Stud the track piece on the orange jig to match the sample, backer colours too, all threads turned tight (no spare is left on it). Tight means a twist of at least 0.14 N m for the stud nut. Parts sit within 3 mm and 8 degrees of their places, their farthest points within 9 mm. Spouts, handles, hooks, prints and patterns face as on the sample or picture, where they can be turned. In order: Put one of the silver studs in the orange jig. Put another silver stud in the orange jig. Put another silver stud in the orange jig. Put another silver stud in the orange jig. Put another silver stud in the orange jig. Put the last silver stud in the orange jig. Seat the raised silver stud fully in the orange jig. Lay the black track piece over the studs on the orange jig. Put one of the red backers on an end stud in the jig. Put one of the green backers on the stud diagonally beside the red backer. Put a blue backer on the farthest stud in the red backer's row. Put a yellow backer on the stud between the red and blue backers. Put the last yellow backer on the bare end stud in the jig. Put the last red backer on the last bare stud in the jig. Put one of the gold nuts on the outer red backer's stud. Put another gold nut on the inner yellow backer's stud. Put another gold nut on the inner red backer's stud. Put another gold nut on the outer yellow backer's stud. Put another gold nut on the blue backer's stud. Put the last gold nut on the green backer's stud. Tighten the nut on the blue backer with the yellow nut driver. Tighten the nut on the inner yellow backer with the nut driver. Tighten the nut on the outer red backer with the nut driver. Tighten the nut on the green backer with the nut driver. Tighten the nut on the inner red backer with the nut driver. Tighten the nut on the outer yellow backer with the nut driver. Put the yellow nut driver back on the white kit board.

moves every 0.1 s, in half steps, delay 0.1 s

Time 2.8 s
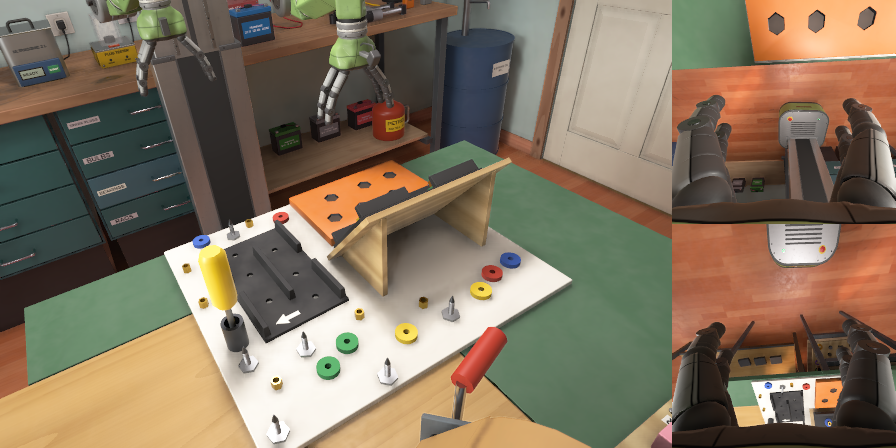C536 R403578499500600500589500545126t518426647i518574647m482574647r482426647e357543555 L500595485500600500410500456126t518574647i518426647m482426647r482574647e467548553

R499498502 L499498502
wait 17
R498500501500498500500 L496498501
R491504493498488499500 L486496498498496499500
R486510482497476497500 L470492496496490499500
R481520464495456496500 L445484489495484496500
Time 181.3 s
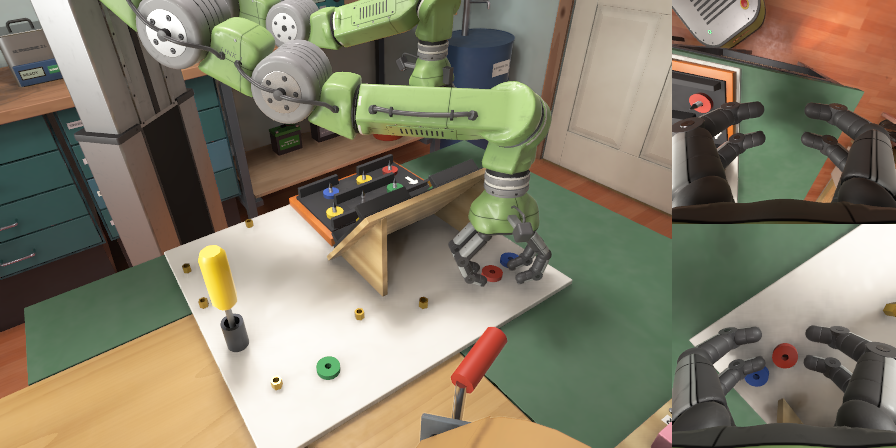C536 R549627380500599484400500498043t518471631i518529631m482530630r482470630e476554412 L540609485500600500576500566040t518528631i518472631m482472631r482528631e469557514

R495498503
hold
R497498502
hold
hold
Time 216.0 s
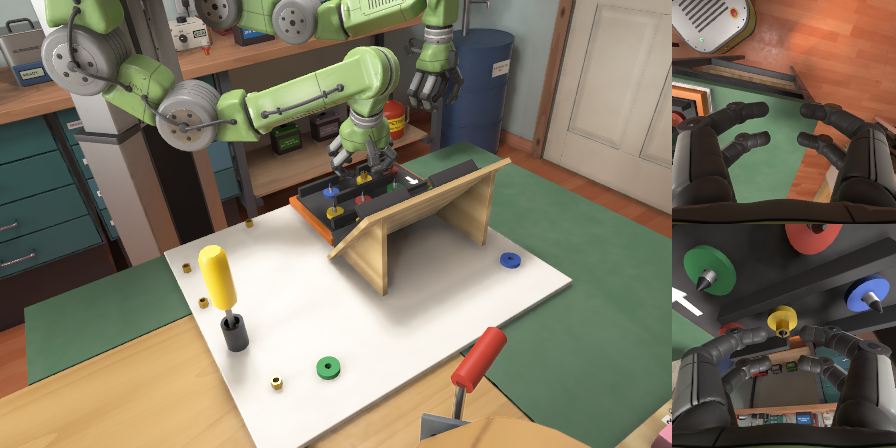C536 R501618459492591540402500482030t518477631i518523631m482523630r482477631e429572433 L546606503500600500576500566030t518523631i518477631m482478630r482523631e471555519

hold
hold
R498494501e500492500 L497494499e502490499
R498480501e500480500 L497482499e502476499
R497464499e500466500 L498464501e502464499
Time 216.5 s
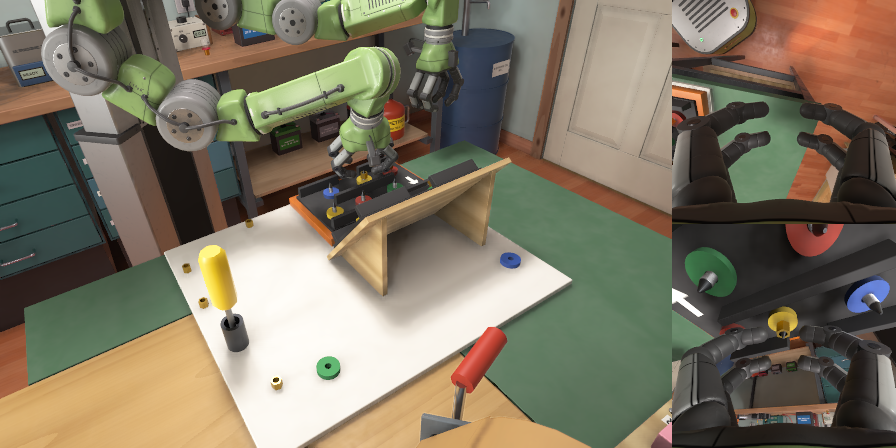C536 R501618459492591540402500482030t518477631i518523631m482523630r482477631e429572433 L546606503500600500575500566030t518523631i518477631m482478630r482523631e471555519

R497454499e500458500 L498452501e502458499
R497450499e502454499 L497448499e503454498
R497456499e502454499 L497456499e502456499
R498468501e500464500 L497468499e502464499
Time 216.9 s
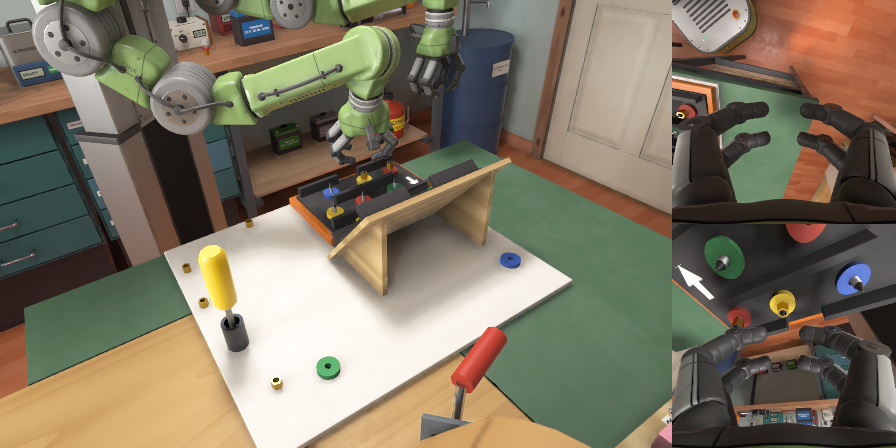C536 R501609459493591540402500482030t518477631i518523631m482523630r482477631e429564433 L546597503500600500575500566030t518523631i518477631m482478630r482523631e472546519

R498486501
hold
hold
hold
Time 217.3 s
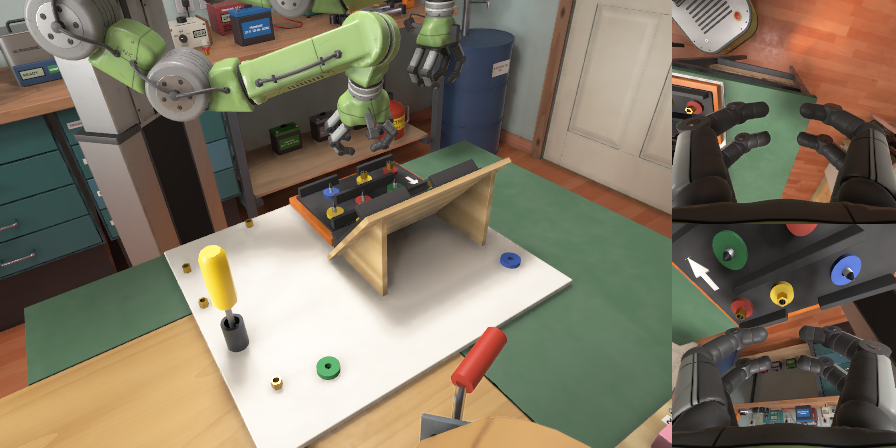C536 R501605459492591540402500482030t518477631i518523631m482523630r482477631e429559433 L546593503500600500576500566030t518523631i518477631m482478630r482523631e471542519

hold
B500501498
B500506487
L498498501 B500515470
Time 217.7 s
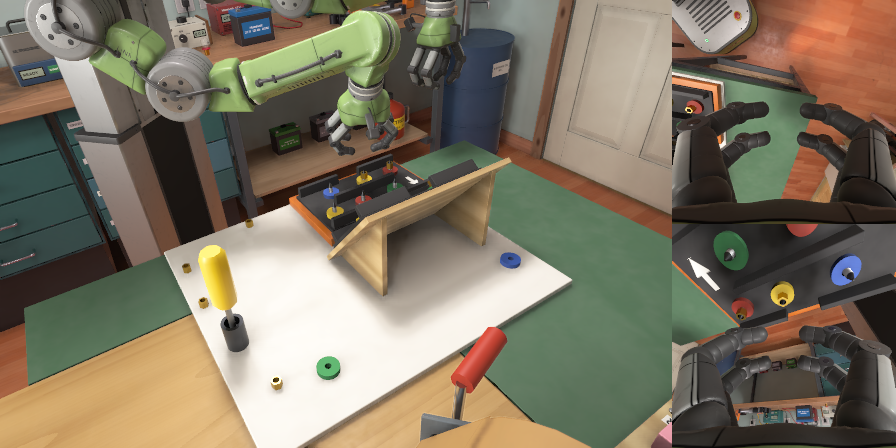C536 R501605459493591540402500482030t518477631i518523631m482523630r482477631e429559433 L546593502500600500576500565030t518523631i518477631m482478630r482523631e471542519

B500524453
B500528447
B500526451
B499519464
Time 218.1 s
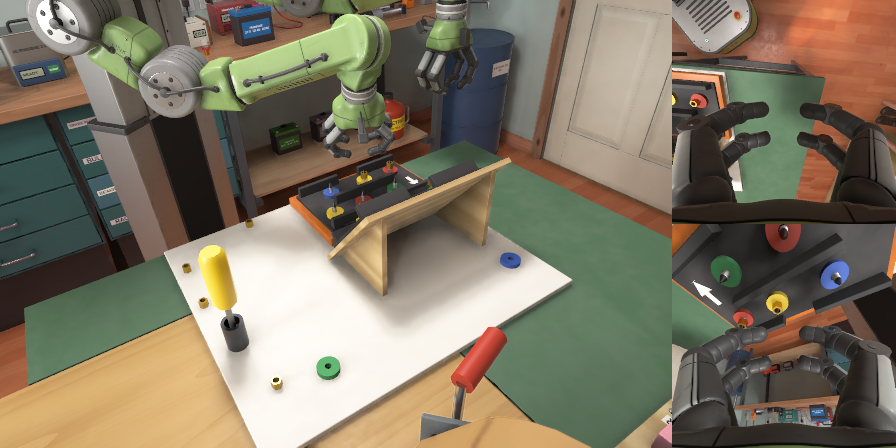C536 R500605456498591541400500495030t518477631i518523631m482523630r482477631e426559438 L551593493500600500584500555030t518523631i518477631m482478630r482523631e478542519

B499509482
hold
hold
hold
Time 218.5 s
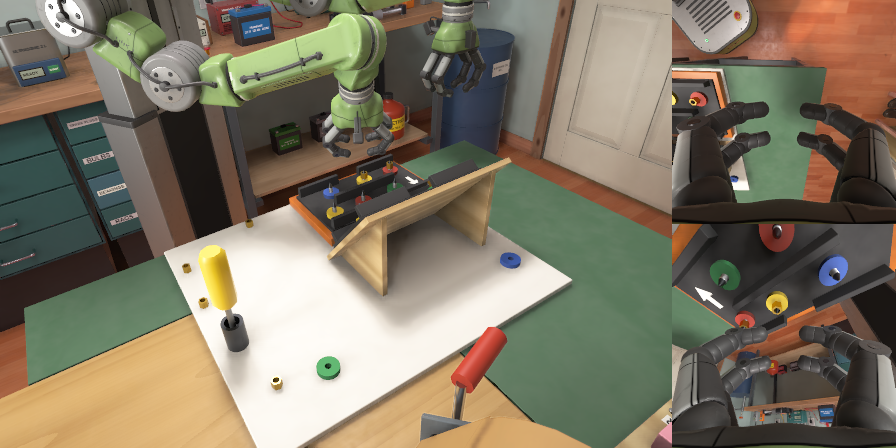C536 R499605455500591541400500500030t518477631i518523631m482523630r482477631e424559442 L552593490500600500586500551030t518523631i518477631m482478630r482523631e481542520

hold
hold
hold
hold
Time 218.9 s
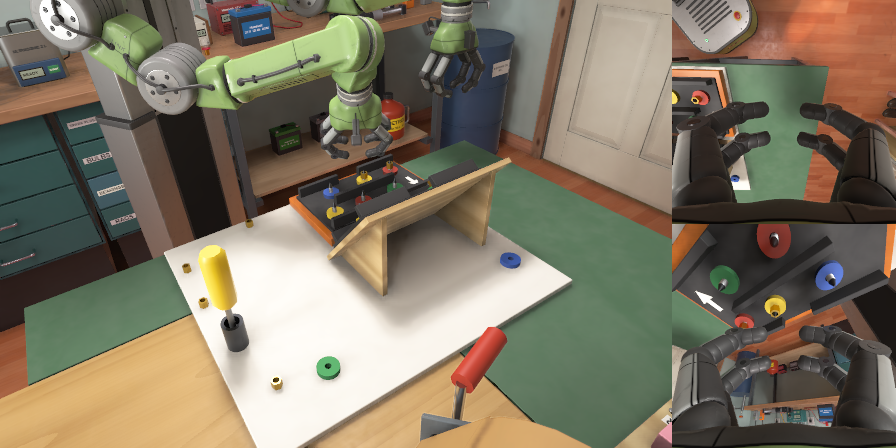C536 R499605455500591541400500500030t518477631i518523631m482523630r482477631e424559442 L552593489500600500586500551030t518523631i518477631m482478630r482523631e481542519

hold
hold
R485502492496496498500t500503500i500498500m500498500r500502500
R473506486490492500500t500504499i500497499m500497499r500503498
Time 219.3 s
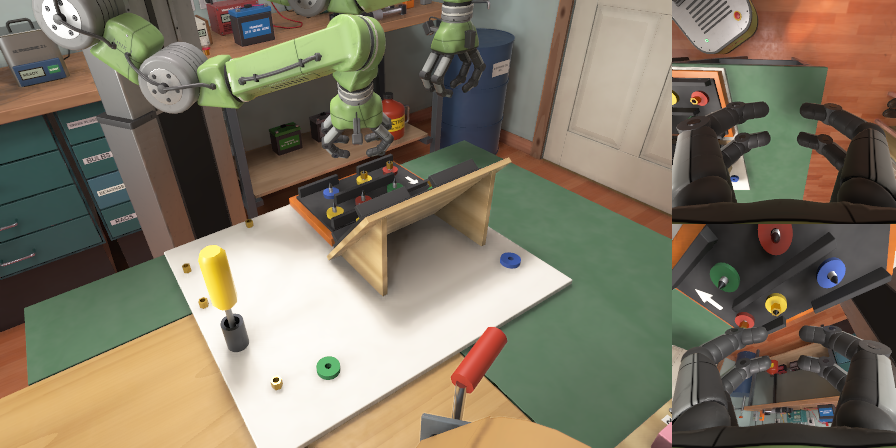C536 R499605455500591541400500500030t518477631i518523631m482523630r482477631e424559442 L552593489500600500586500551030t518523631i518477631m482478630r482523631e481542520

R452510477482484500500t500502500i500498500m500498500r500502500
R436514467475478498500t500501499i500498499m500498499r500502499
R421520461468474496500t500503499i500495498m500496498r500505498
R415522457466472494500t500499500i500499500m500499500r500501500
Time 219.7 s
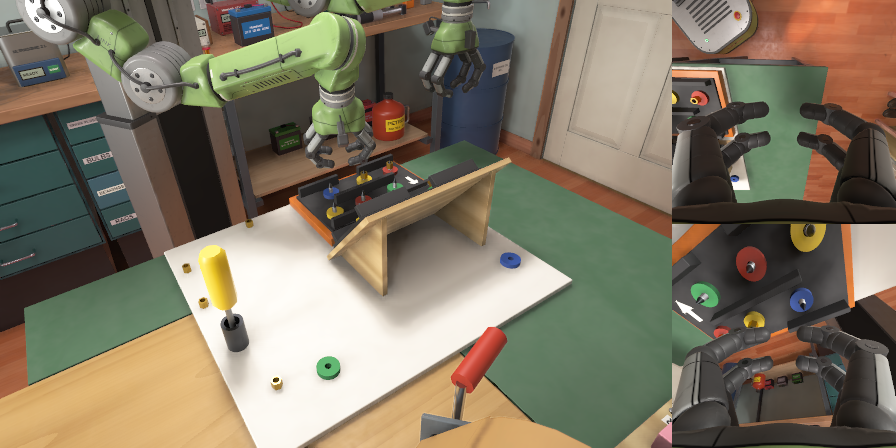C536 R489608449497596527401500488025t518480630i518520630m482520630r482480630e416559443 L552593489500600500586500551030t518523631i518477631m482478630r482523631e481542519

R410522455465470493500t500499501i500501501m500501501r500499501
R410522455465470493500
R412524456465470490500
R410526455466470487500
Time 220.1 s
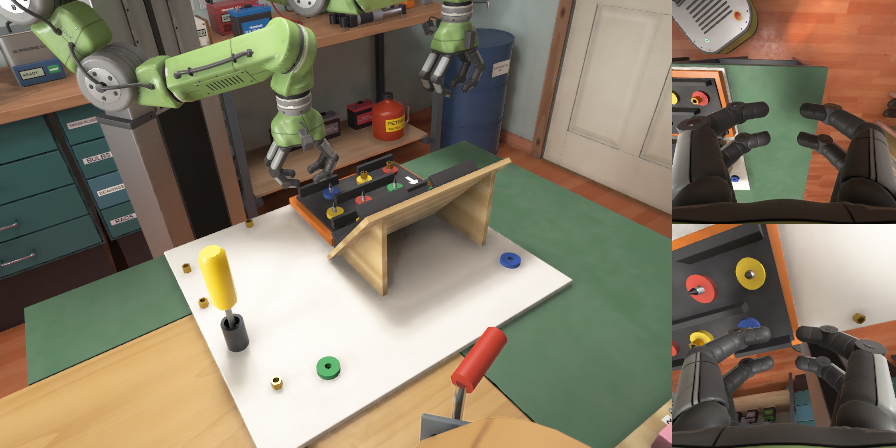C536 R470613439500600502406501467025t518479630i518520630m482520630r482480630e397558446 L552593489500600500586500551030t518523631i518477631m482478630r482523631e481542519

R410526458467470486500
R413524461469472484500
R426528468473476486500
R444532476480482488500
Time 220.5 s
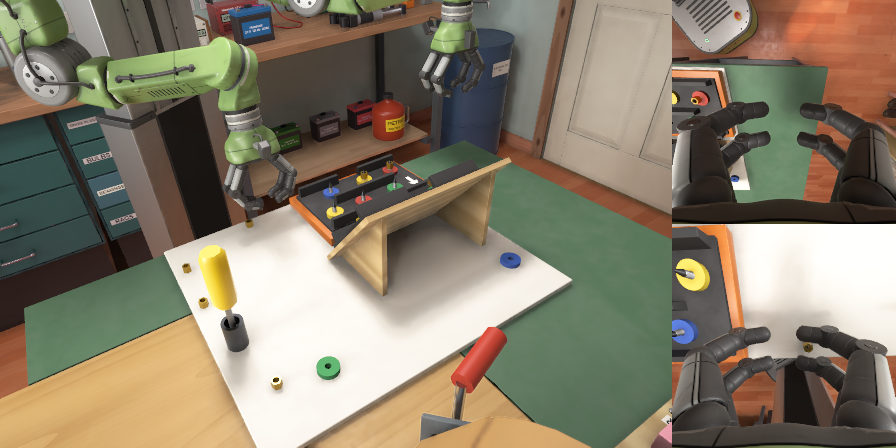C536 R453618429513597481415501448025t518479630i518520630m482520630r482480631e371554449 L552593489500600500586500551030t518523631i518477631m482478630r482523631e481542519

R470532486489490493500
R489526493
R499516498
Re495542497
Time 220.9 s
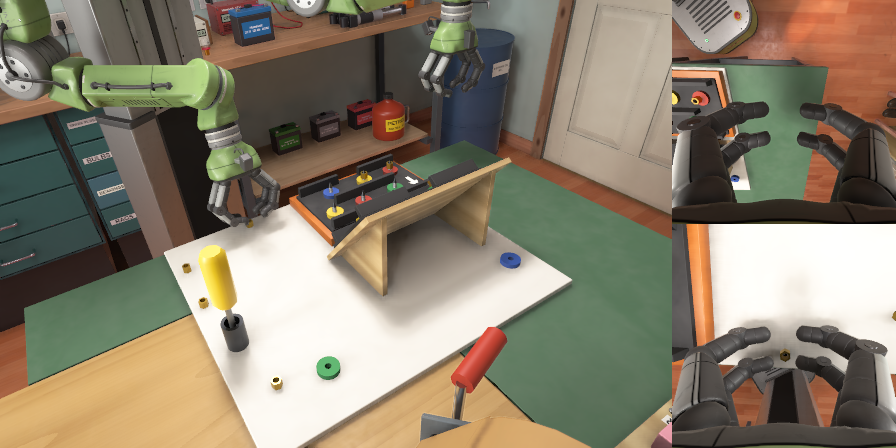C536 R447624426518595475418500442025t518479630i518520630m482520630r482480631e361552450 L551593489500600500586500551030t518523631i518477631m482478630r482523631e482542519

hold
R498500501
Re493540498
Re495540497
hold
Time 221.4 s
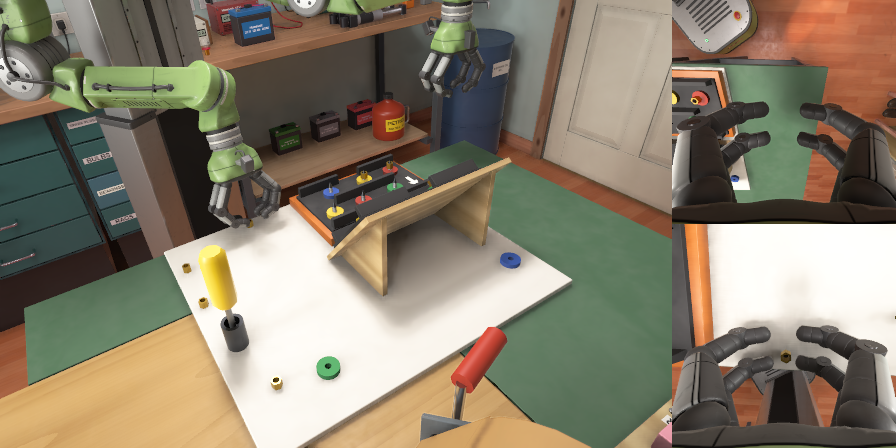C536 R447625426518595475418500442025t518479630i518520630m482520630r482480631e361552450 L552593489500600500586500551030t518523631i518477631m482478630r482523631e481542519

hold
R497510500t500503500i500497500m500498500r500503500
R495520497t500506500i500495500m500495500r500505500
R496520498t500505500e500514503 Le500498500
R499514498499498498500t500504500i500495500m500495500r500505500
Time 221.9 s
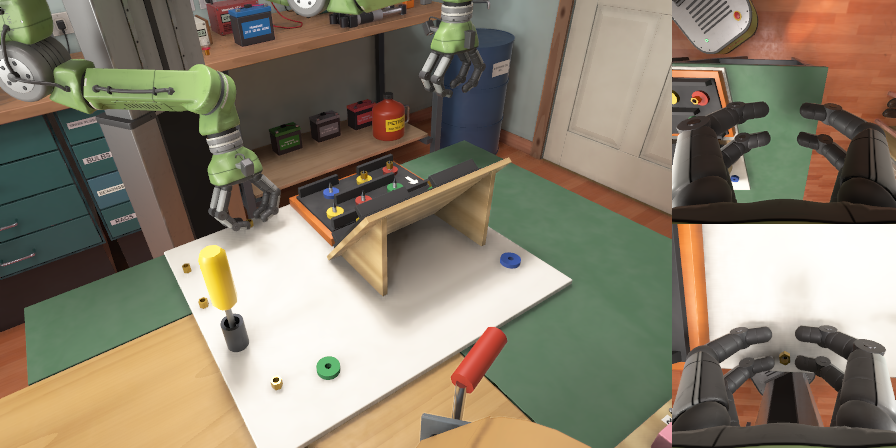C536 R447627426518595475418500442020t518482630i518518631m482519630r482482631e361552450 L552593489500600500586500551030t518523631i518477631m482478630r482523631e481542519

Ri500495500m500495500r500505500
R498502501500500500500t500502500i500495500m500495500r500505500
Rt500503500i500495500m500495500r500505500
Rt500504500i500495500m500501500r500499500
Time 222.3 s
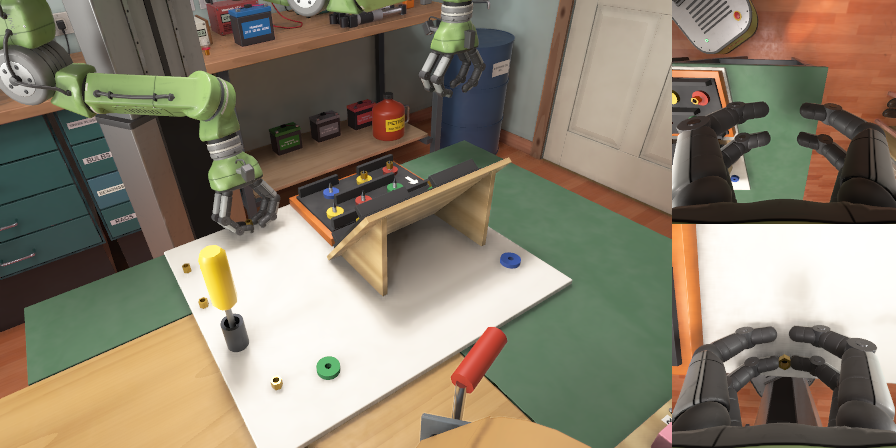C536 R447629426518595475419500442010t518486631i518512631m482514631r482487631e361554451 L552593489500600500586500551030t518523631i518477631m482478630r482523631e481541519

Rt500504500i500495500m500501500r500499500
R497500500t500504500i500495500
R497496500t500504500i500496500
R498490501t500504500
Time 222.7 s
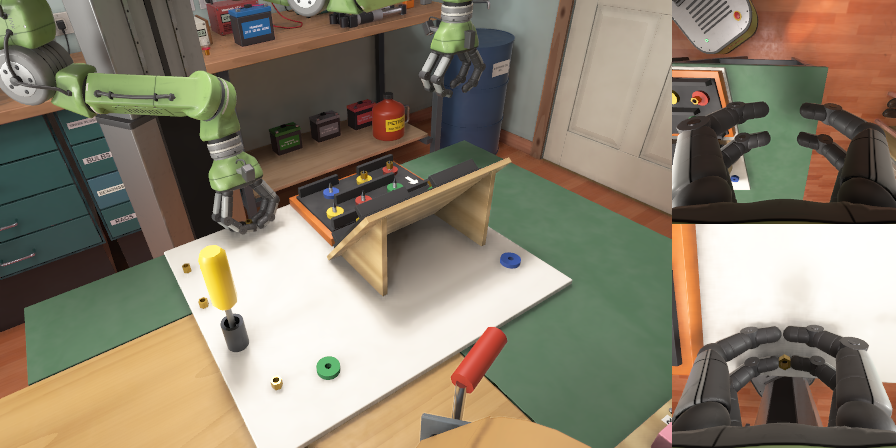C536 R447629426518595475419500442000t518491631i518507631m482514631r482487631e361554451 L552593489500600500586500551030t518523631i518477631m482478630r482523631e481541519

R500484500t500504500
R500482500t500500499i500497498m500497499r500503499
R500486500t500500498i500496497m500496498r500504498
Rt500501498i500495497m500495498r500505498
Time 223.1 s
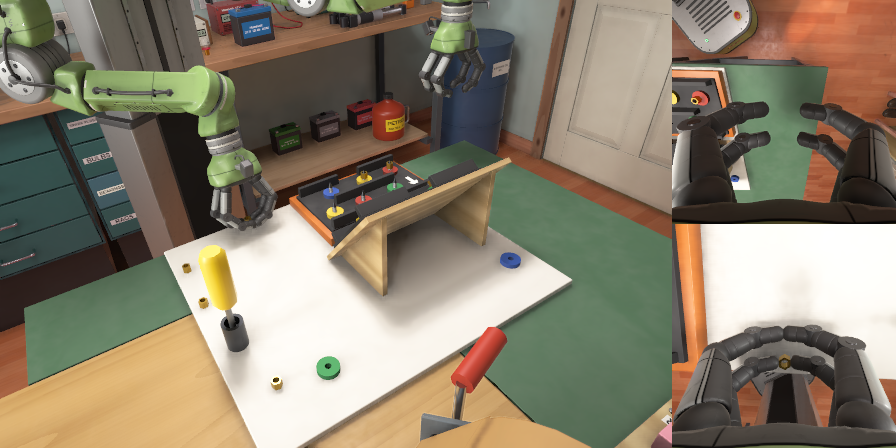C536 R447626426518595475419500442000t518493631i518506631m482514631r482486631e360553451 L552593489500600500586500551030t518523631i518477631m482478630r482523631e481541519

Re497520497
Re497520497
hold
hold
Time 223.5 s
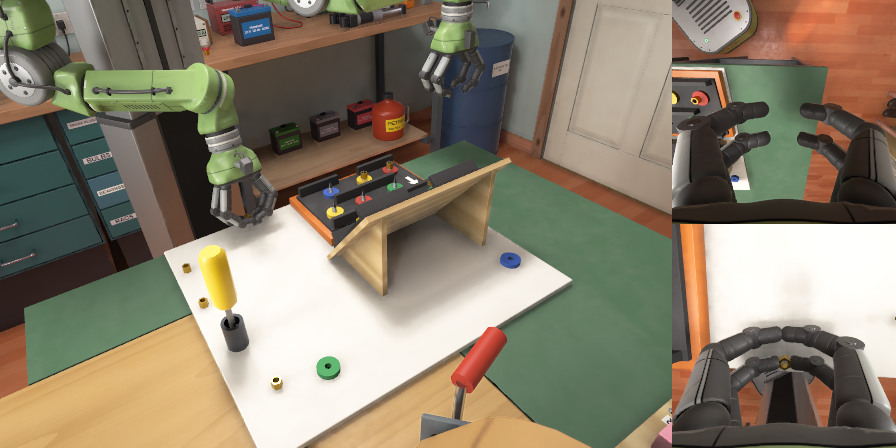C536 R447625426518595475419500442000t518492630i518505630m482513630r482488630e360555451 L552593489500600500586500551030t518523631i518477631m482478630r482523631e481541519

hold
R504486502
R518472503
R549470506500502500500
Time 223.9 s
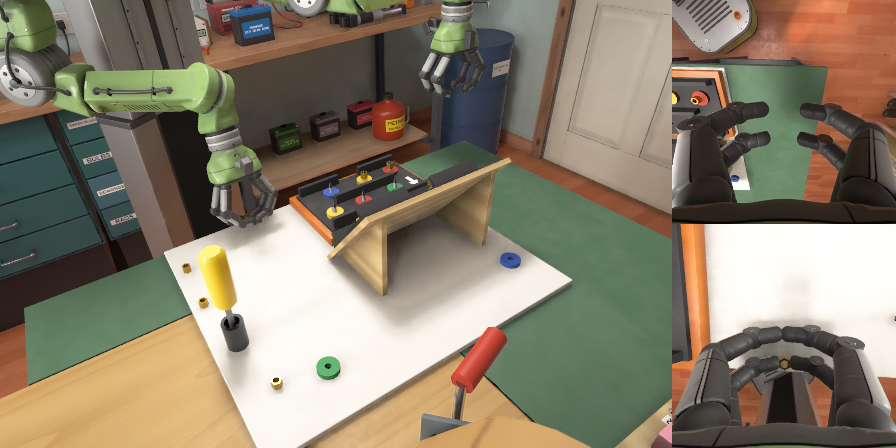C536 R447624426518595475419500442000t518492631i518505630m482513630r482488630e360555450 L552593489500600500586500551030t518523631i518477631m482478630r482523631e481541519

R580474509500504500500
R601474509500504500500
R609472509500504500500
R611474509500506500500
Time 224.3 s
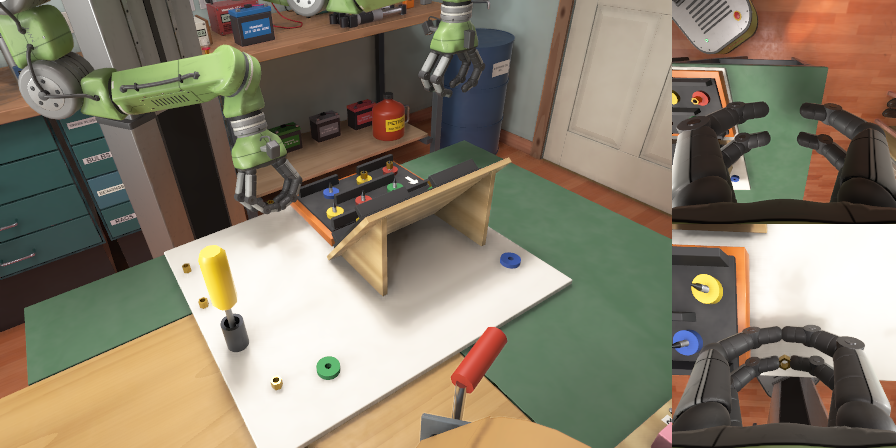C536 R462619427518595474417500444000t518492631i518505630m482513630r482488630e374561447 L551593489500600500586500551030t518523631i518477631m482478630r482523631e481541519

R611474512500506500500
R608476511500504500500t500501499
R605478511500504500500i500497499
R593480509
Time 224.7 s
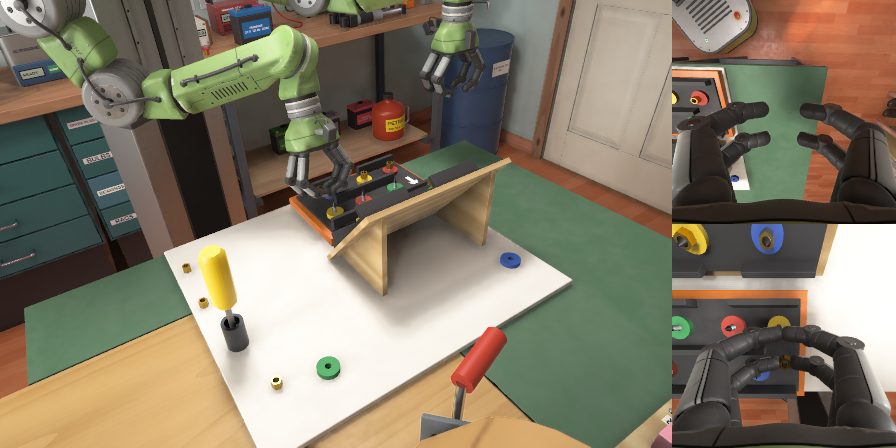C536 R486614429516595474415499447000t518492631i518505630m482513630r482488630e399565445 L552593489500600500586500551030t518523631i518477631m482478630r482523631e481541519

R576486507500504497500
R545500504i500498498
R520514502
R504512502
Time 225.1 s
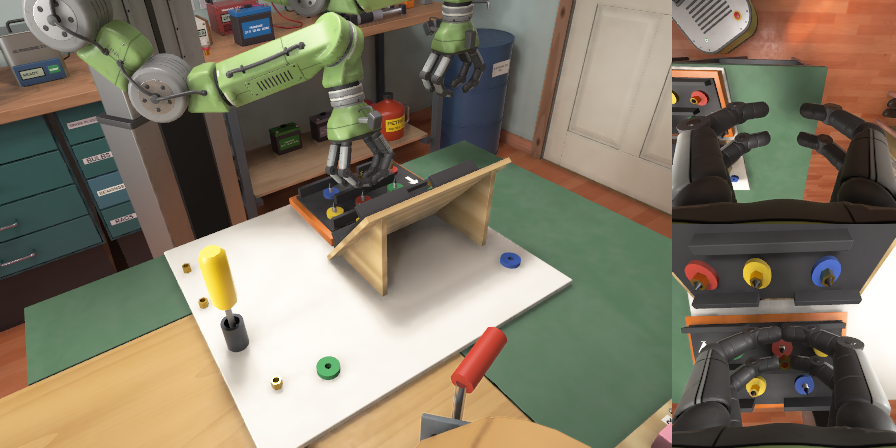C536 R502612430515595473414500449000t518492630i518504631m482513630r482488630e416564445 L552593489500600500586500551030t518523631i518477631m482478630r482523631e481541519

R500504500
R497502500
hold
hold
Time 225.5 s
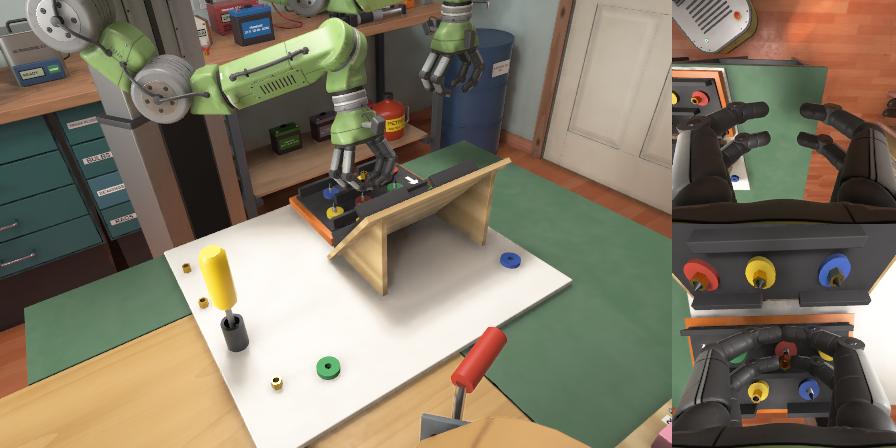C536 R503613430516595473414500449000t518492630i518505630m482513630r482488630e417565445 L552593489500600500586500551030t518523631i518477631m482478630r482523631e481541520

hold
R499506498
R499514498
R497518500
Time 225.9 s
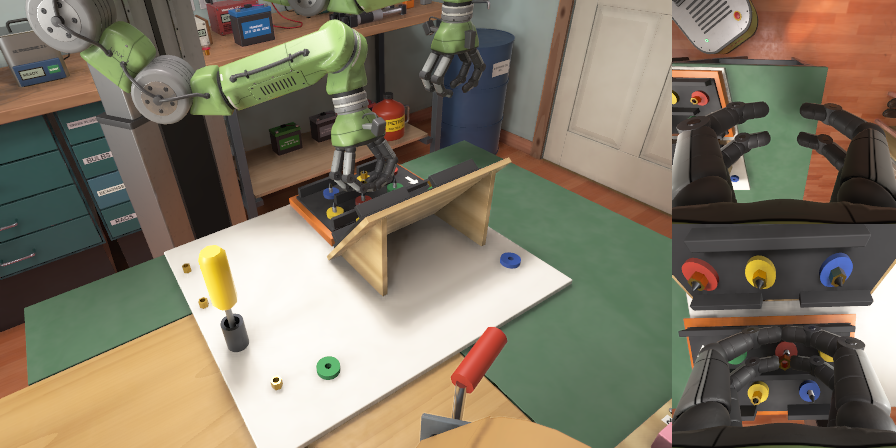C536 R504615430516595473414500449000t518492630i518505630m482513630r482488630e417565445 L552593489500600500586500551030t518523631i518477631m482478630r482523631e481541519

R497518500
R497518500
R497516500
R500508500500500500500
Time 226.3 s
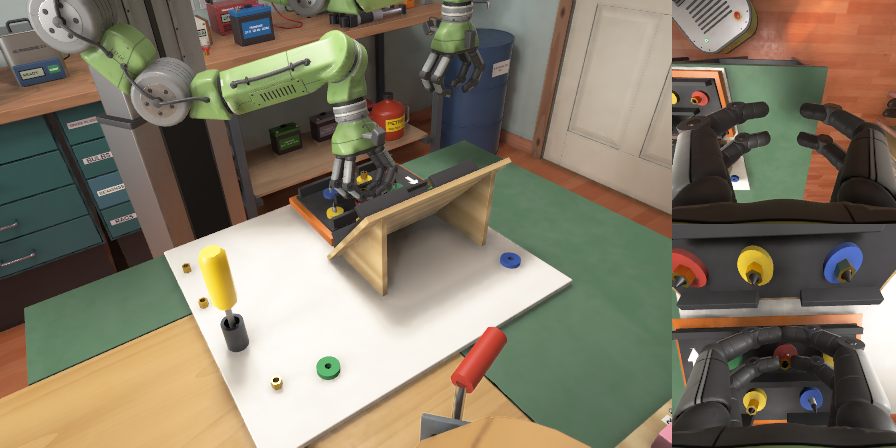C536 R503619430516595473414500449000t518492630i518505630m482513630r482488630e416566445 L552593489500600500586500551030t518523631i518477631m482478630r482523631e481541519

R500502500
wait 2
R498498501
Rt500500499i500499499m500497499r500502499
R498496501t500495500i500507500m500501499r500498499
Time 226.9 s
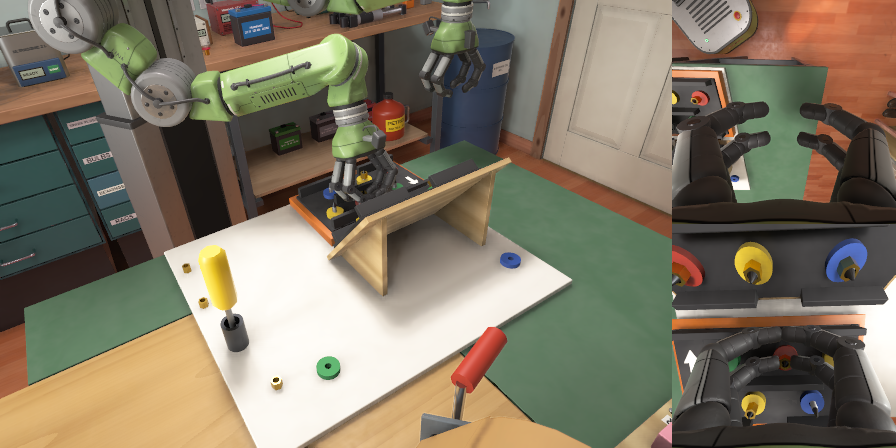C536 R503620430516595473414500449000t518492630i518505630m482513631r482488631e417566445 L552593489500600500586500551030t518523631i518477631m482478630r482523631e481541519

Rt500488502i500514501m500506500r500493500
R499496498t500488501i500516501m500507500r500492500
Rm500506500
R497498500t500497499i500505500m500503500
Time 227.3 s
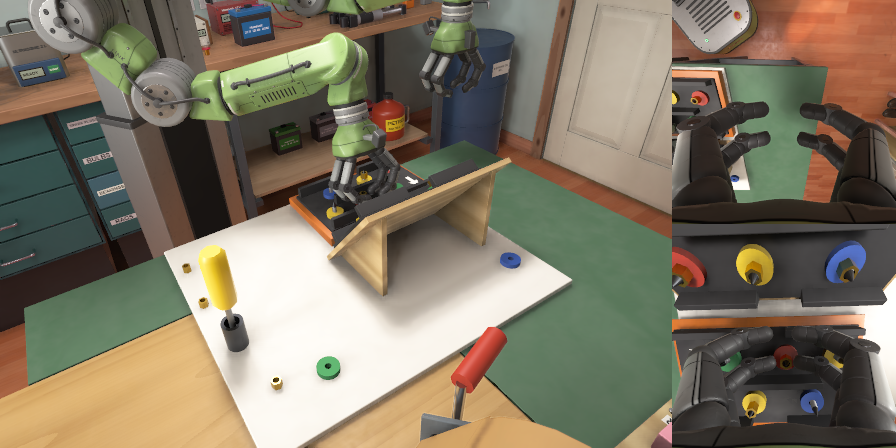C536 R504619430516595473414500449022t518480631i518518631m482519631r482482630e417566445 L552593489500600500586500551030t518523631i518477631m482478630r482523631e481541519

R498490501
R498474501t500501500
R492462499500502500500t500501500
R482456494497506500500
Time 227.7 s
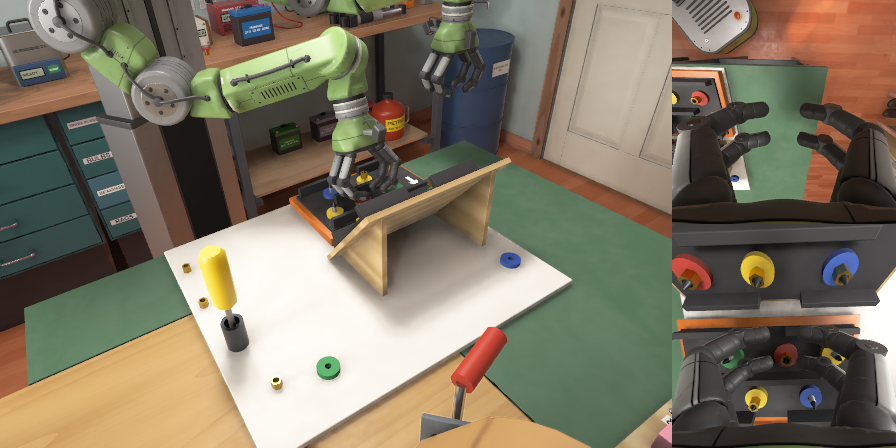C536 R504615430516595473414500449026t518479631i518521631m482521631r482479631e417565445 L552593489500600500586500551030t518523631i518477631m482478630r482523631e481541519

R459466482494514499500
R432482471492526496500
R410498463489534496500
R401506460486538496500
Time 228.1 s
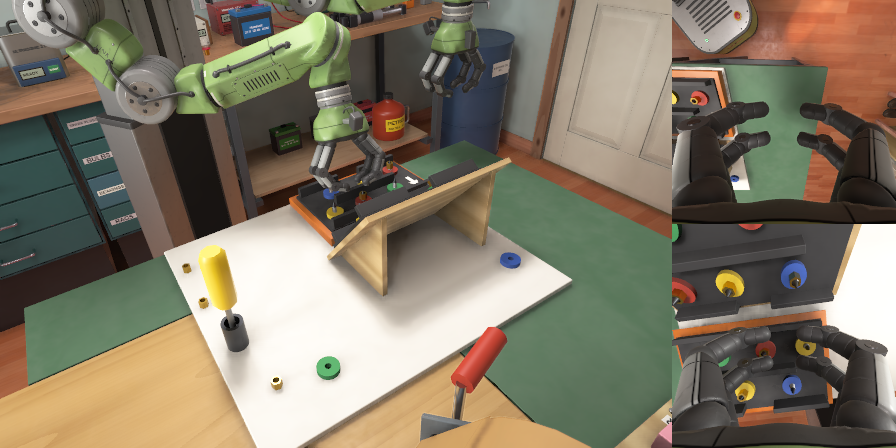C536 R493610426514594467408500461025t518480631i518521631m482521631r482479631e410564445 L552593489500600500586500551030t518523631i518477631m482478630r482523631e481541519

R397508458485540497500
R397510458485540497500
R397510458486540499500
R399510459484540500500
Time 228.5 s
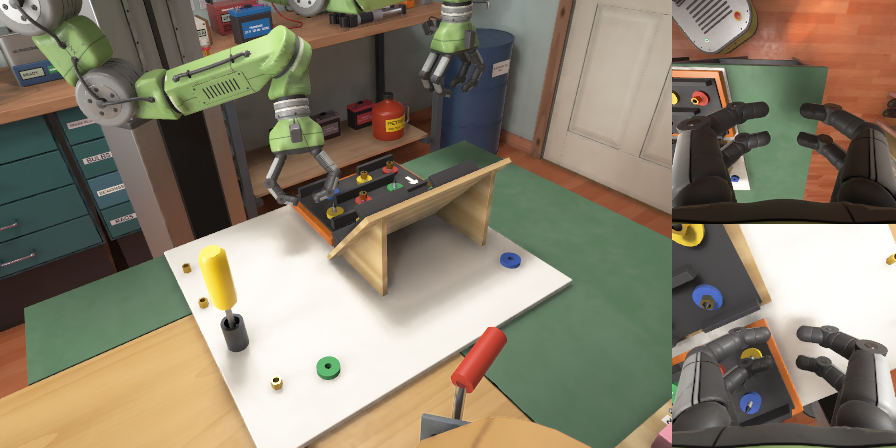C536 R472611416506589456401500488025t518480631i518521631m482521631r482479631e394564445 L552593489500600500586500551030t518523631i518477631m482478630r482523631e481541519

R399510459483540501500
R396512459484540503500
R397512461484538503500
R397512461484538506500
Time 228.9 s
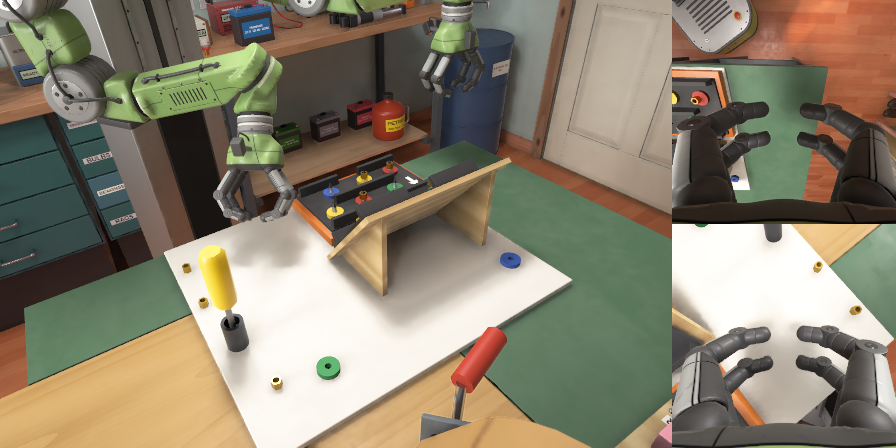C536 R451613408491584447401500517025t518480631i518521631m482521631r482479631e381562447 L552593489500600500586500551030t518523631i518477631m482478630r482523631e481541519

R398512462484540506500
R398512462485540507500e473500533 Le500498500
R405516464487538506500
R418524470488532507500
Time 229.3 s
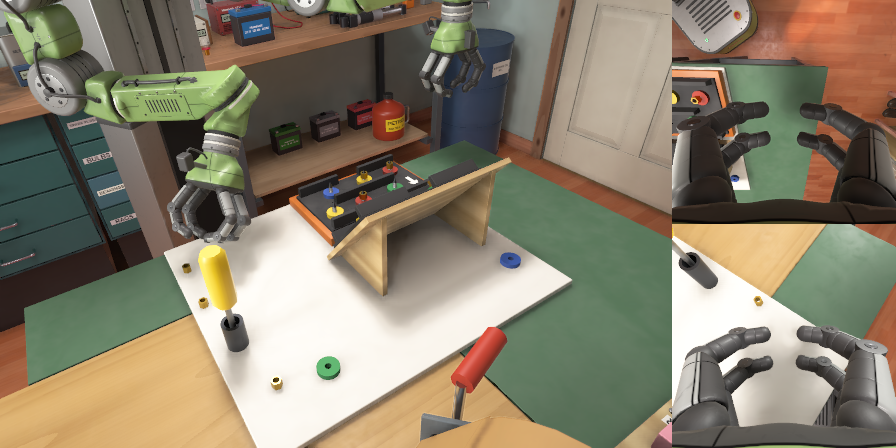C536 R429616399473578444410500543025t518480631i518521631m482521631r482479631e372560452 L552593489500600500586500551030t518523631i518477631m482478630r482523631e481541519

R441528479491524505500
R471528490
R490522498498504501500
R497512500
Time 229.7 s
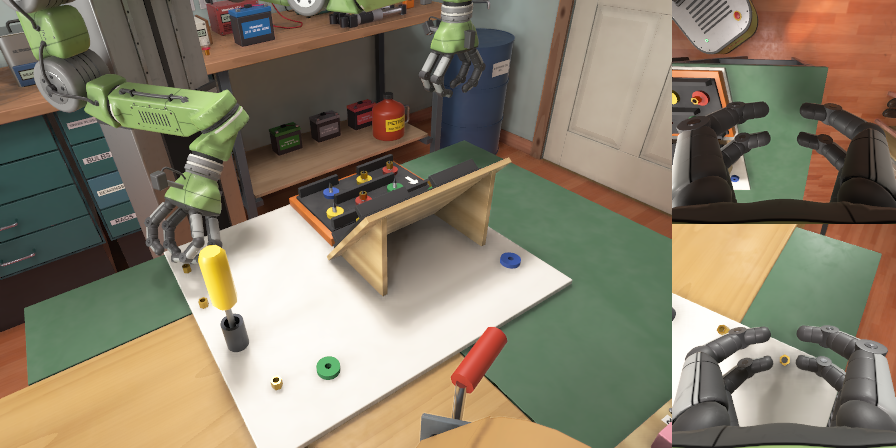C536 R419621396463575444417500555025t518480631i518521631m482521631r482479631e371561459 L552593489500600500586500551030t518523631i518477631m482478630r482523631e481541519

hold
hold
R498500501
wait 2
R496512498500504500500t500505500i500495500m500495500r500505500
R495522497500506500500
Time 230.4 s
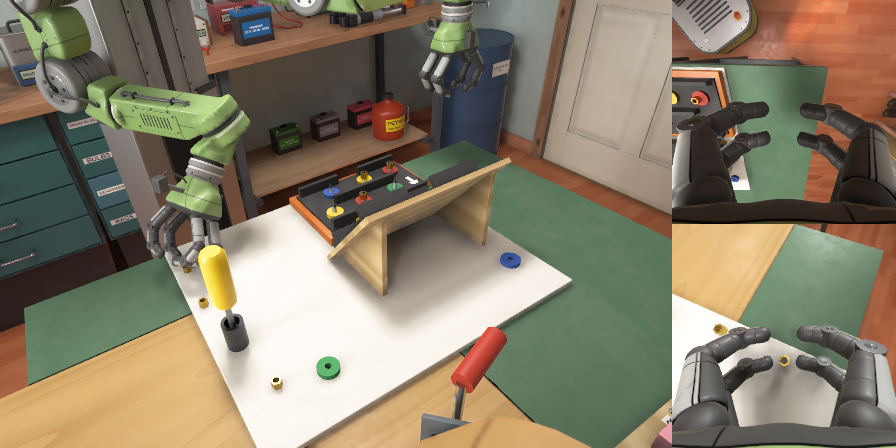C536 R419622396463574444417500556025t518480631i518521631m482521631r482479631e372562458 L552593489500600500586500551030t518523631i518477631m482478630r482523631e481541519

R497520497500506500500i500495500m500495500r500505500
R500512500t500503500i500495500m500495500r500505500
R498506501i500495500m500495500r500505500
Rt500503500i500495500m500495500r500505500
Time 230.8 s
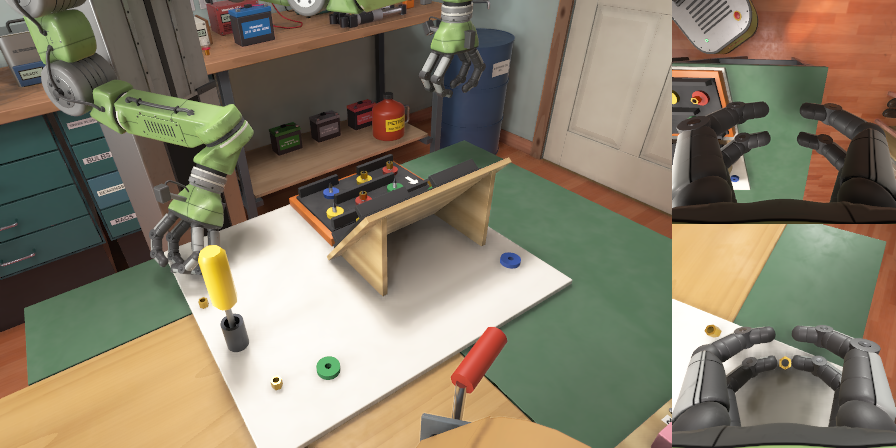C536 R418626395461574446419500559015t518485631i518515631m482515631r482485631e374563458 L552593489500600500586500551030t518523631i518477631m482478630r482523631e481541519

Rt500503500i500495500m500499500r500501500
Rt500504500i500495500
Rt500504500i500495500
Rt500504500i500495500
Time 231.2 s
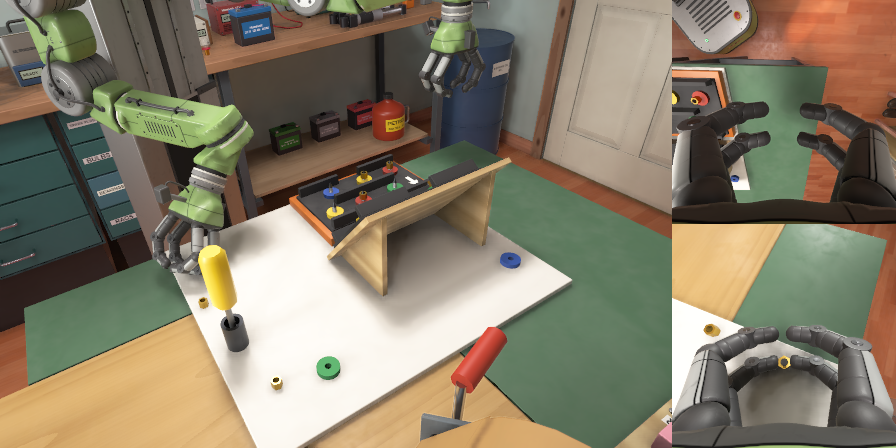C536 R418626395461574446419500559005t518488631i518509631m482513631r482487631e374563459 L552593489500600500586500551030t518523631i518477631m482478630r482523631e481541519

R498496501t500504500
R498490501t500504500
R497484500t500502499i500499499
R497482500t500501498i500496497m500496498r500504498
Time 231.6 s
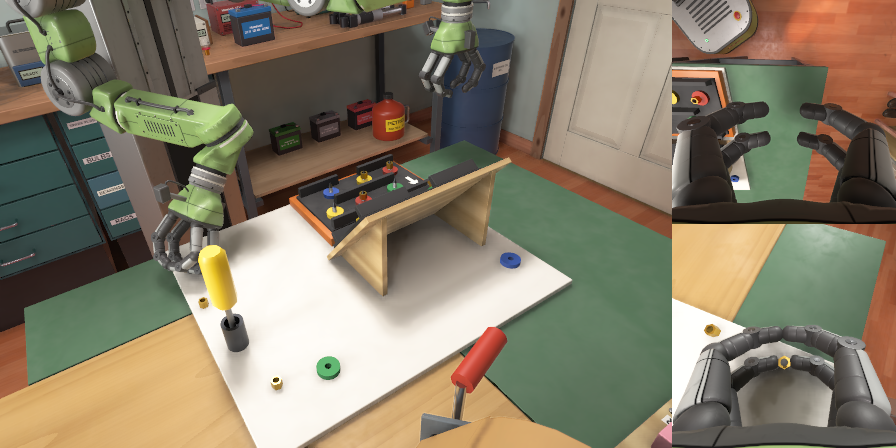C536 R418626395461574446419500559000t518493631i518506632m482513631r482486631e373563459 L552593489500600500586500551030t518523631i518477631m482478630r482523631e481541519

R498486501
Ri500495498m500495498r500505498
hold
hold
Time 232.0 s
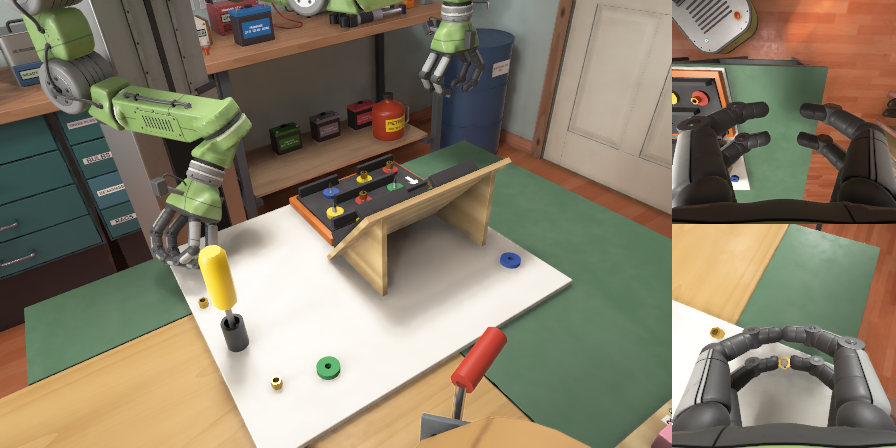C536 R418623395461574446419500559000t518492630i518505631m482513631r482487631e373562459 L552593489500600500586500551030t518523631i518477631m482478630r482523631e481541519

R504488502t500502499
R511474504
R534470516500498500500r500504498
R561474527500496500500
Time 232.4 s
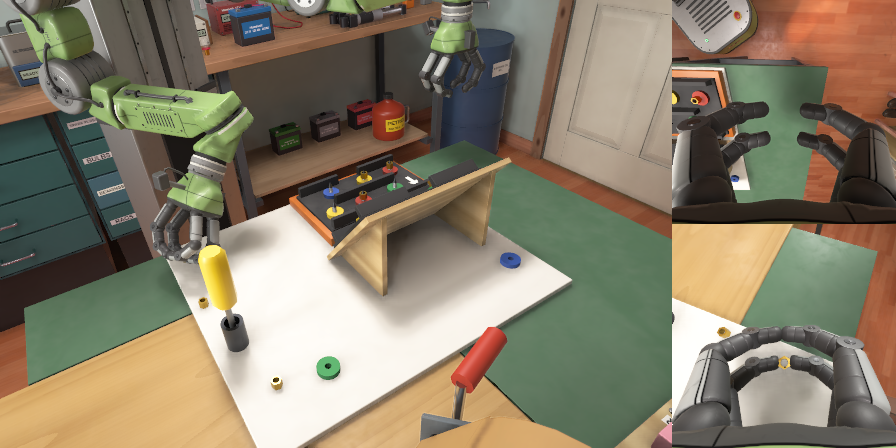C536 R420620396461574446419500559000t518492630i518504631m482513631r482487631e373562458 L552593489500600500586500551030t518523631i518477631m482478630r482523631e481541519

R581478534500496500500
R590480537500496500500
R594480539500496500500i500497498
R596480540500496500500t500501499
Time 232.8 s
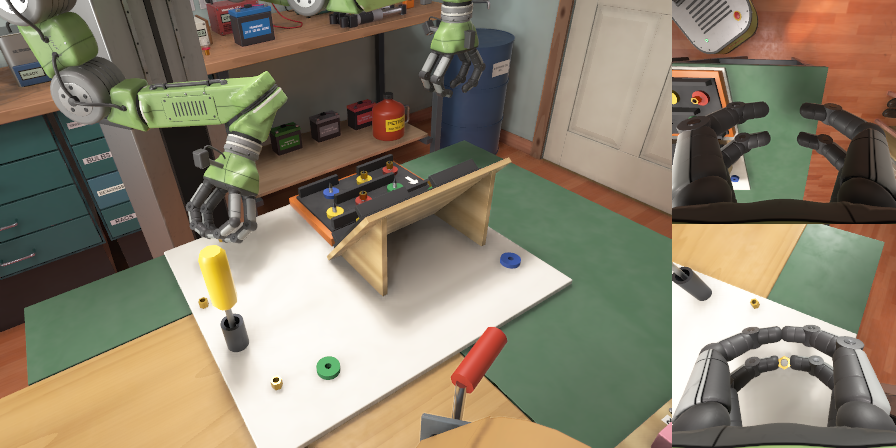C536 R437615403463574444417500556000t518492630i518504631m482513631r482487631e383564449 L552593489500600500586500551030t518523631i518477631m482478630r482523631e481541519

R593480540502496499500
R591482541502494499500
R593484540e590478498 Le500502500
R593484540502496499500
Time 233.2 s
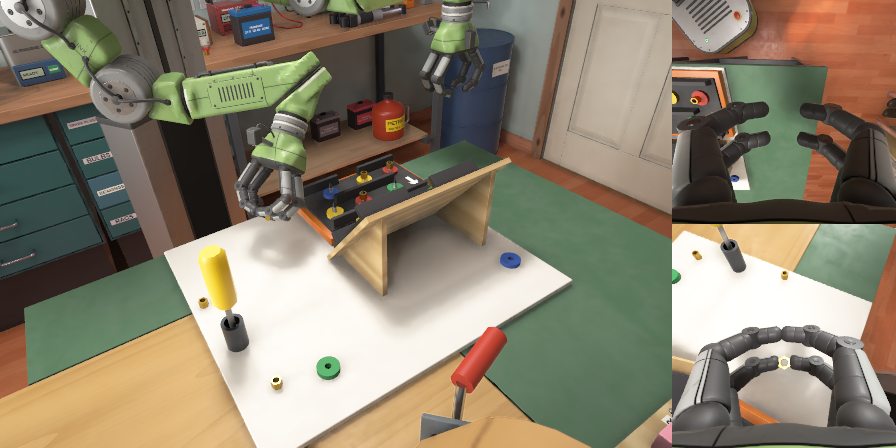C536 R458612411464574443415500553000t518491630i518504631m482513631r482487631e400563445 L552593489500600500586500551030t518523631i518477631m482478630r482523631e481541519

R593484540502496499500i500498498
R589486538502494499500
R577490533
R560498525502496499500
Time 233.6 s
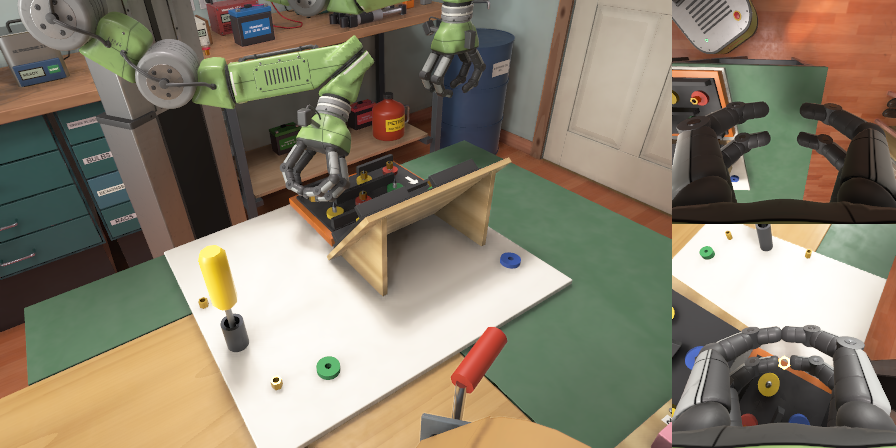C536 R477609419466574442413500550000t518492630i518504630m482513631r482487631e420559447 L552593489500600500586500551030t518523631i518477631m482478630r482523631e481541519

R534510516
R514516507
R501514502
hold
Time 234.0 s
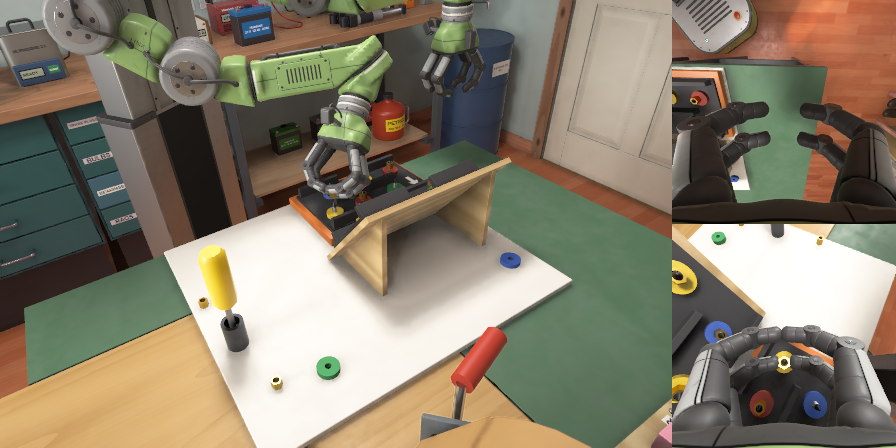C536 R484611422467574442413499549000t518492630i518505630m482513631r482487631e429559448 L552593490500600500586500551030t518523631i518477631m482478630r482523631e481541520

hold
hold
R497508500
R497516500
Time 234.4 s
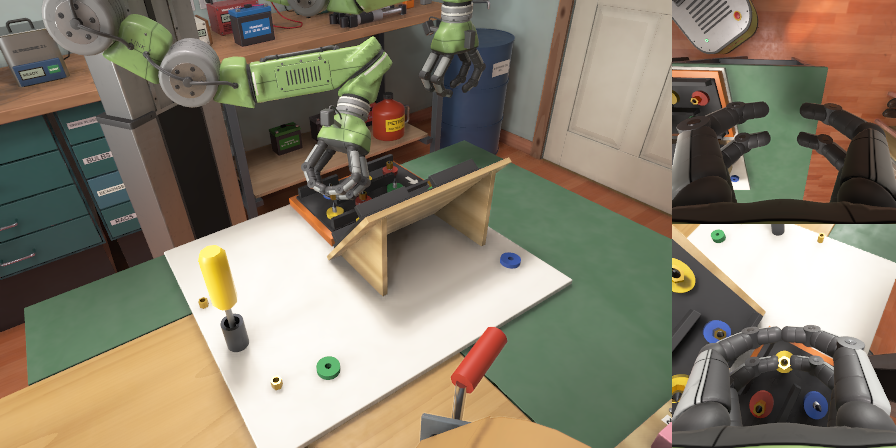C536 R484611422467574442413500549000t518492630i518505630m482513631r482487631e429559448 L552593489500600500586500551030t518523631i518477631m482478630r482523631e481541519

R499518498
R499518498e503502500
R497518500e503502500
R497516500e500504500
